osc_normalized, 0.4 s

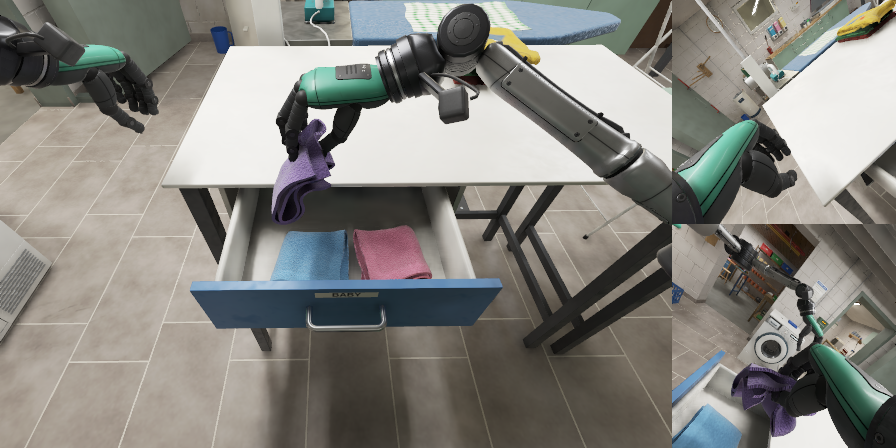R 493 44 1017, 0 44 -90, -1 90 44, 7, tips 17 33 125, 23 56 126, 4 55 124, -12 50 120, -27 51 109. L 588 298 1013, 19 -11 -97, -96 20 -21, 22, tips 15 -28 125, 21 -65 125, 4 -66 125, -13 -66 122, -27 -69 109. Base. Head 0 42. Camera 140 0 1283, 65 0 -76, 0 -100 0

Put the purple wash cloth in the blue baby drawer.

[-0.068, 0.112, -0.176, -0.060, -0.006, 0.005, 1.00, 0.000, 0.000, 0.000, 0.000, 0.000, 0.000, 0.000, 0.000, 0.000, 0.000, 0.000, 0.000, 0.000, 0.000, 0.000, 0.000, 0.000, 0.000, 0.000, 0.000, 0.000, 0.54, 0.000, 0.000, 0.000, 0.000, 0.000, 0.000, 0.000, 0.000, 0.000, 0.000, 0.000, 0.000, 0.000, 0.000, 0.000, 0.000, 0.000, 0.000, 0.000, 0.000]
